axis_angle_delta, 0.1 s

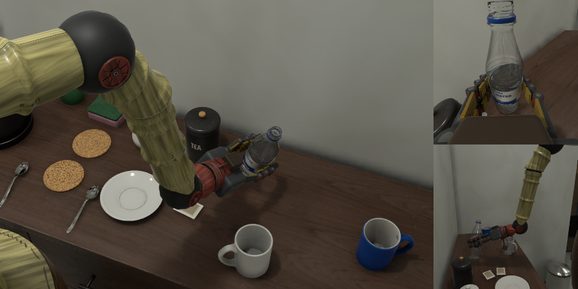R 684 222 119, 84 36 -41, 22 -91 -34, 60. Camera 240 -531 1118, 27 61 -74, 92 -40 1

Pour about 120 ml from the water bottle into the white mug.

position: -2.2 -0.6 0.2; rotation: 0.96 0.18 -0.21 9.4; gripper: 5.3
